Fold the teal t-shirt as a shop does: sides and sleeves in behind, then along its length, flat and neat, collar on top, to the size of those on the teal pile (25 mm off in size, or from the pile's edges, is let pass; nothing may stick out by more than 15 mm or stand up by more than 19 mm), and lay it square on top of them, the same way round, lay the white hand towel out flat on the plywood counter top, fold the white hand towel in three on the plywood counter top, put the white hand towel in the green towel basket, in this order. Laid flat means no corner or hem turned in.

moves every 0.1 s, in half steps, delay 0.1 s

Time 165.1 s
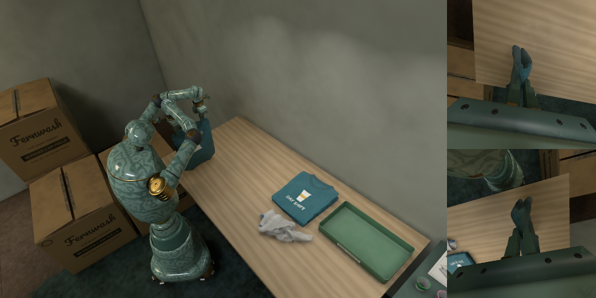C542 R389766581500600500443500582007e427729522 L427765608500600500557500418007e360729627

R526494475497486497500 L511494495498486494500
R530494474496486495500 L511494496496486495500
R532494473496484495500 L511494496496484495500
R532494473496482495500 L513492494496482495500
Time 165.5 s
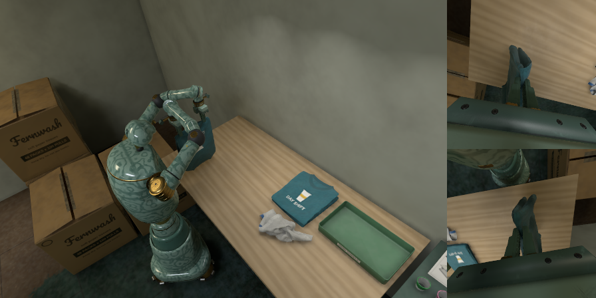C542 R396765575504600498434504575007e432728518 L430764607504600498566496425007e360729627

R535494472496482493500 L515492493496482495500
R539492469496480493500e520484475 L515492493498482492500
R541492469496478493500 L513492494498480492500
R541492471496478493500 L513492494496478493500
